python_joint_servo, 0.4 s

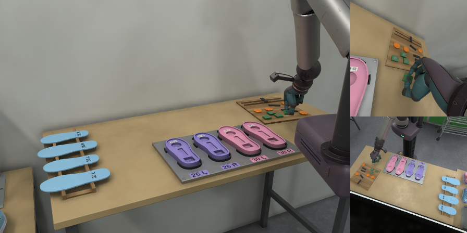R joints -37 45 -36 121 -31 -18 59, 517 35 65, 0 0 -100, 99 -14 0, 11, tips 17 28 107, 18 65 108, 6 44 64, -10 41 58, -22 41 52. Torso joints 750. Base. Camera -622 520 555, 92 -4 -40, -5 -100 -1
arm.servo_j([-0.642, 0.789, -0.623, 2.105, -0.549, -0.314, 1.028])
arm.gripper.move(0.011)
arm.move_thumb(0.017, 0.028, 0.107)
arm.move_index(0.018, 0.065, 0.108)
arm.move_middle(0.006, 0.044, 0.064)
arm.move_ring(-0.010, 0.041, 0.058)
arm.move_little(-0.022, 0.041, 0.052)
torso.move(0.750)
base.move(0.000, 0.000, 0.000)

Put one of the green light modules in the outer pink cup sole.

arm.servo_j([-0.613, 0.763, -0.636, 2.195, -0.625, -0.455, 0.932])
arm.gripper.move(0.000)
arm.move_thumb(0.017, 0.032, 0.104)
arm.move_index(0.019, 0.060, 0.106)
arm.move_ring(-0.010, 0.041, 0.059)
arm.move_little(-0.021, 0.041, 0.052)
